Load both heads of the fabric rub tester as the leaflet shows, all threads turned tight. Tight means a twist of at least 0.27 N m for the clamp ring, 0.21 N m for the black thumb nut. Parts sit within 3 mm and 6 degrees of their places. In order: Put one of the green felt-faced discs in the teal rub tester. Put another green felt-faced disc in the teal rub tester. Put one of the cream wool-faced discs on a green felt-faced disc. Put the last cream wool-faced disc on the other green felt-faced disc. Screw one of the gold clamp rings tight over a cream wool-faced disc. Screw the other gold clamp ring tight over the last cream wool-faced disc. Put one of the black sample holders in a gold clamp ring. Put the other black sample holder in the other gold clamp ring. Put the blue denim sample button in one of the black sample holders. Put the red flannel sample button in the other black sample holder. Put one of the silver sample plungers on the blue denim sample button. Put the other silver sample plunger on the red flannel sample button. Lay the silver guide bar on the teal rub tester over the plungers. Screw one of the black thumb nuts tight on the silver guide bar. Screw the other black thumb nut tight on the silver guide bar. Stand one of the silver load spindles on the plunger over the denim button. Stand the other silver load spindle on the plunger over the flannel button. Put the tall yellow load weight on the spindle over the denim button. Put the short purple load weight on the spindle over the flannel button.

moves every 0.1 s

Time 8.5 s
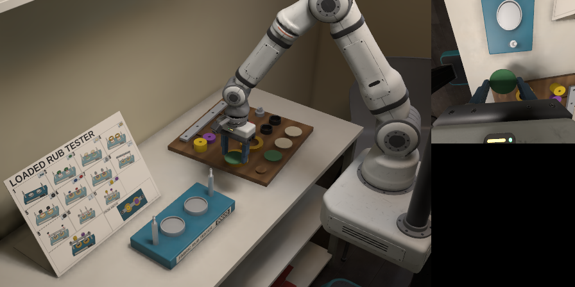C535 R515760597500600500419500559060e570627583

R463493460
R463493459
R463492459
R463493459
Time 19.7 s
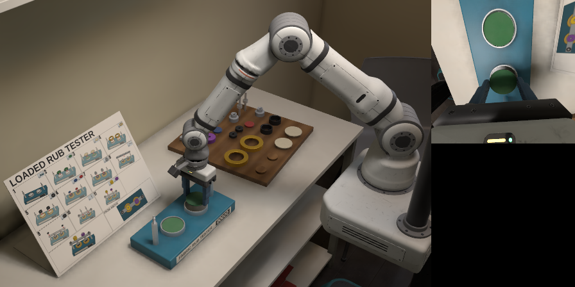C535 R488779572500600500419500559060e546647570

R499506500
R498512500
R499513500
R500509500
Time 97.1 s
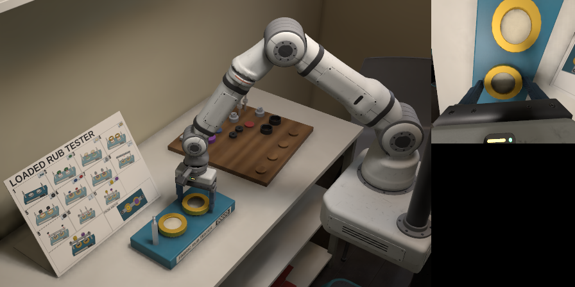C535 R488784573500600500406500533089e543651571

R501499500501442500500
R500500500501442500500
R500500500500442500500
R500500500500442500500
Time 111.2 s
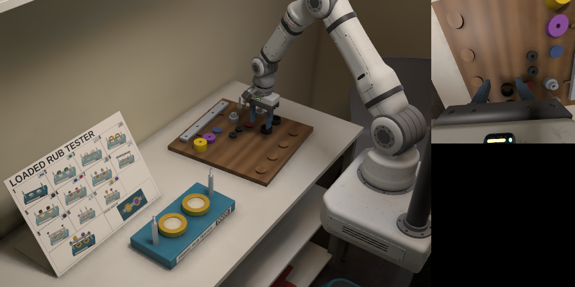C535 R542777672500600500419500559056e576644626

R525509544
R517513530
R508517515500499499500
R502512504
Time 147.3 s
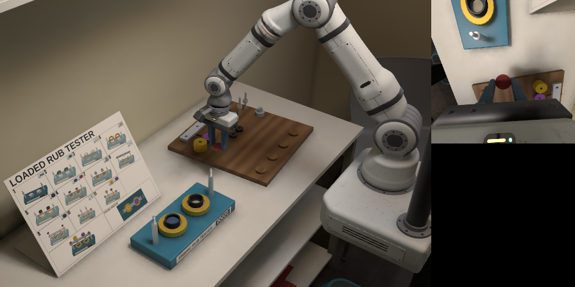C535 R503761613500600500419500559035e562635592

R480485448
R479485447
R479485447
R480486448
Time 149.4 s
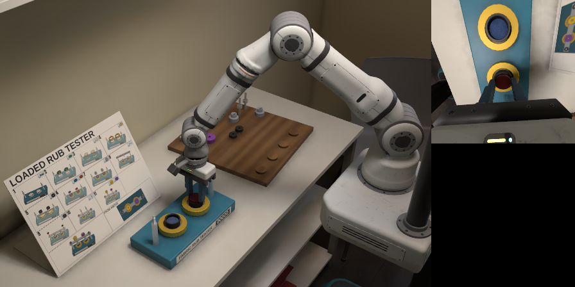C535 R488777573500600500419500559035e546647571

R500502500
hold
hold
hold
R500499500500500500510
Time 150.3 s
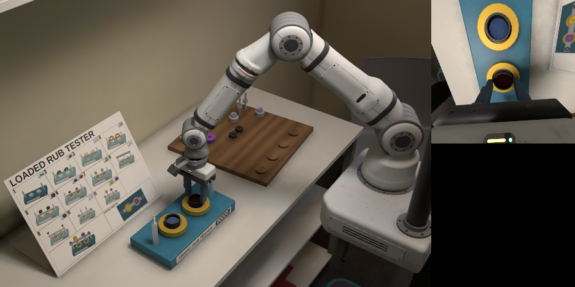C535 R488778573500600500419500559045e546647571

hold
R500492500
R500482500500500500489
R500467500
R501456501
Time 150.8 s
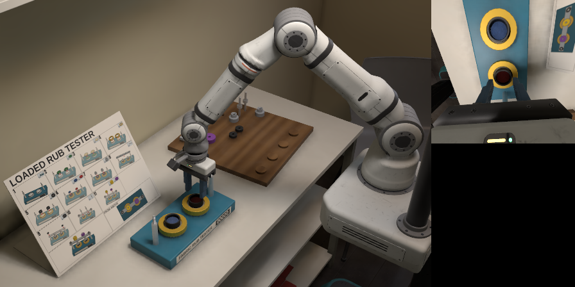C535 R488771573500600500419500559038e549643571

R503452510
R506456522
R509474537
R512493548
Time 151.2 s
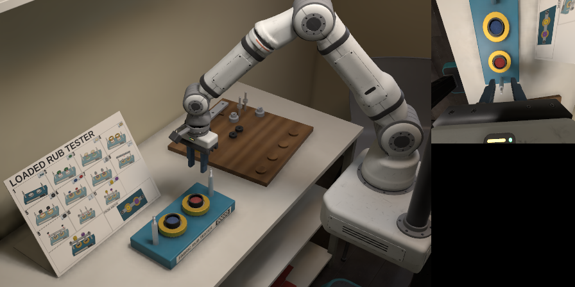C535 R490754581500600500419500558034e559634574

R513506554
R513509554
R514510554
R514510553
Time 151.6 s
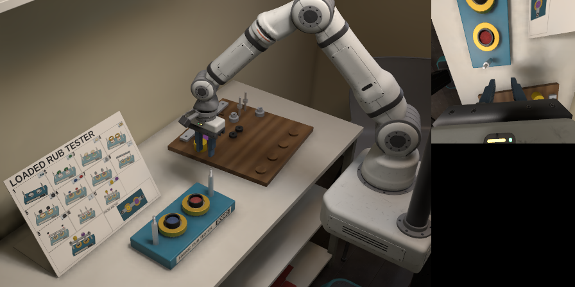C535 R495757603500600500419500558034e560635585

R513511554
R513511554
R513510554
R514510553
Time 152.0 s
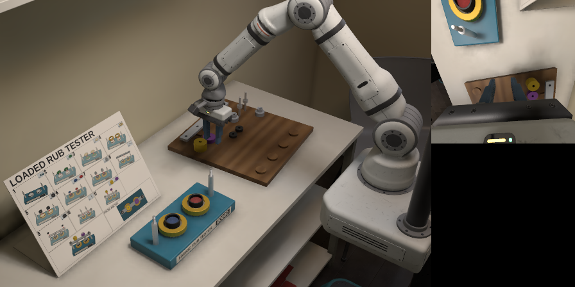C535 R500762625500600499419500558034e560638597

R514510553
R513510554
R513510554
R514510553
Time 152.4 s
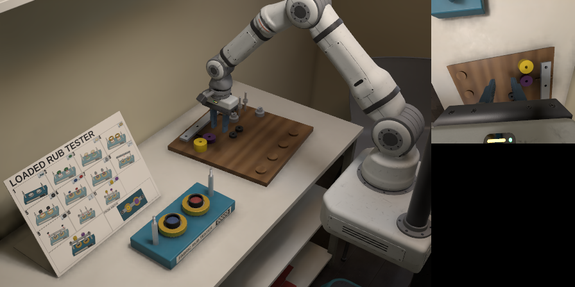C535 R505765645500600499419500558034e561644610

R514510553
R514510553
R513511554
R513511553
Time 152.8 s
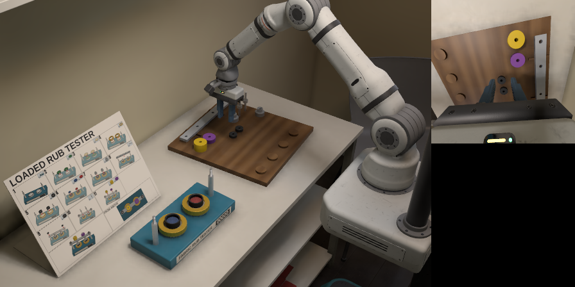C535 R511770670500600499419500558034e563652622

R514510553
R514510553
R513510552
R512511547
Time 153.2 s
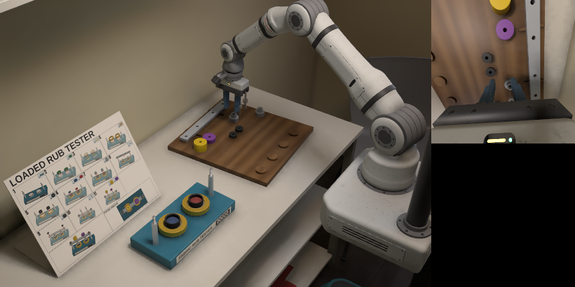C535 R516775692500600499419500558034e566662635

R508515532
R504518515
R501513504
hold
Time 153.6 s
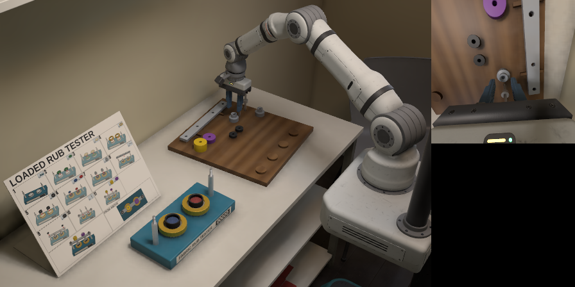C535 R518781700500600499419500558034e566670640

hold
hold
hold
R500509500
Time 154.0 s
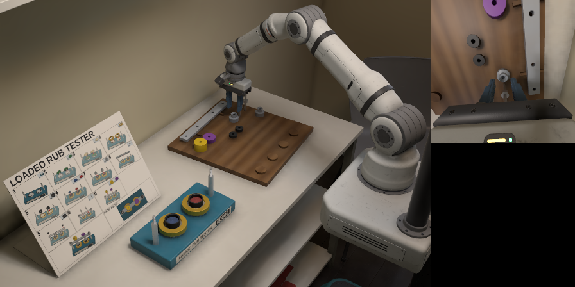C535 R518781700500600500419500558034e566670640

R500517500
R500519500
R499512500
R500507499
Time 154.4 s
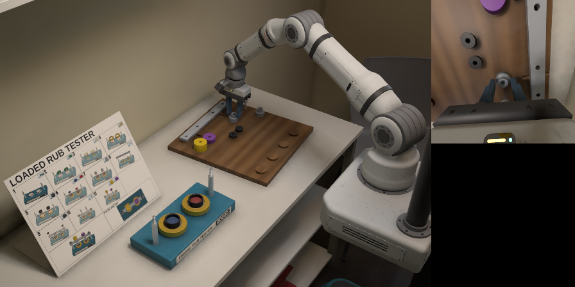C535 R518787700500600500419500558034e565674642

R500503500
R500501500
R500500500500500500478
hold
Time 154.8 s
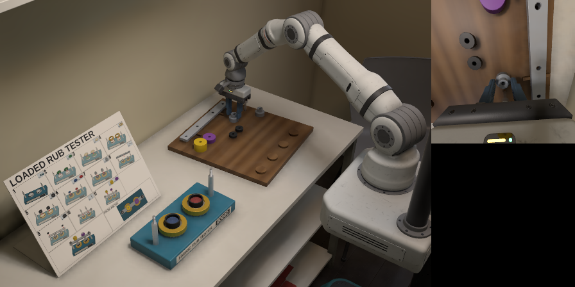C535 R518788700500600500419500558033e565675642

hold
hold
hold
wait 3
R500490500
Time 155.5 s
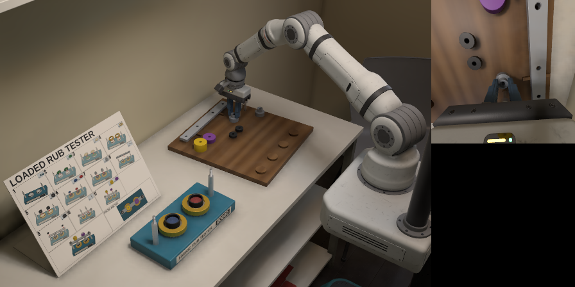C535 R518788700500600500419500558020e565675642

R499481497
R495477483
R490481466
R485486452
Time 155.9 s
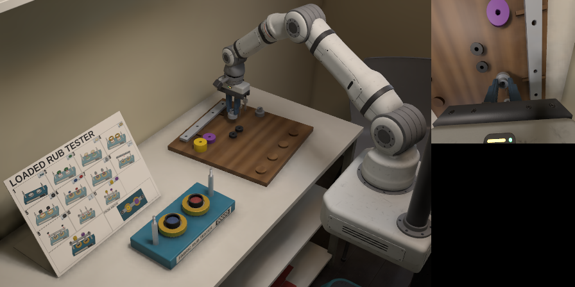C535 R516781694500600500419500559020e564667637

R482490446
R482493444
R482493444
R482493443
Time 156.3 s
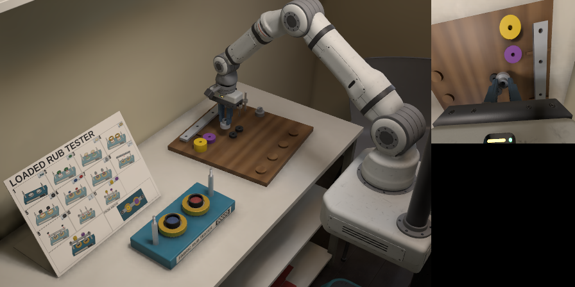C535 R509777671500600500419500559020e560657625

R482493443
R483493444
R483493444
R482493444
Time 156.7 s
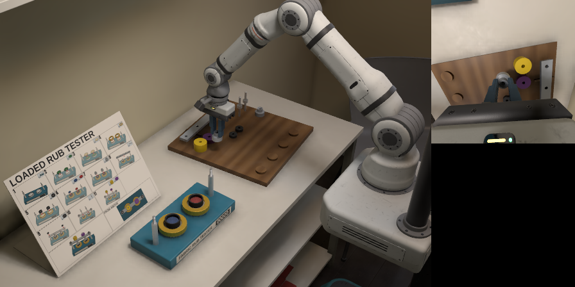C535 R503775651500600500419500559020e556650612

R482494444
R482494444
R482493444
R482493443
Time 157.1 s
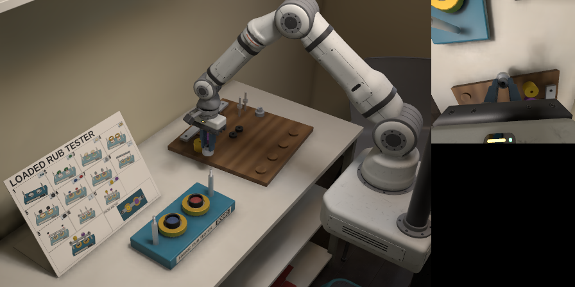C535 R495772625500600500419500559020e553646599

R482493444
R483493444
R483493444
R483494444
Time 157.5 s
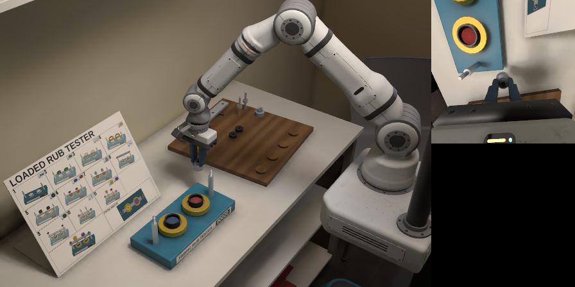C535 R488769601500600500419500559020e550644586

R482494444
R482494444
R482493444
R482493444
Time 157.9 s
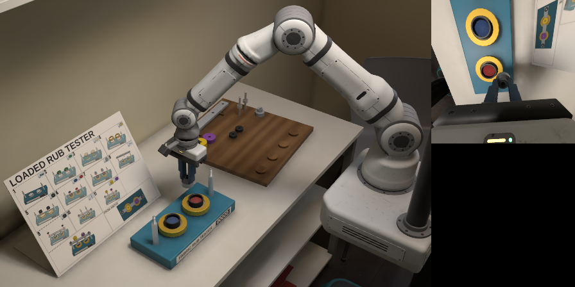C535 R481767578500600500419500558020e548645573

R482493444
R482494445
R484496449
R489505465
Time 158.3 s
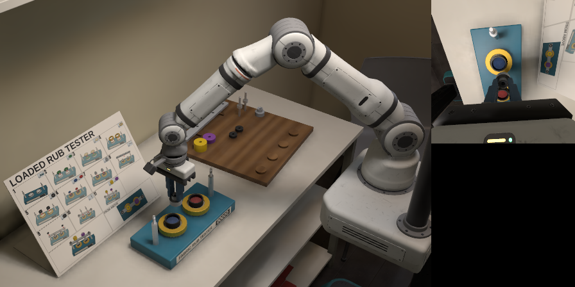C535 R474765556501600500419500558020e545648562

R494513481
R498512494
hold
hold
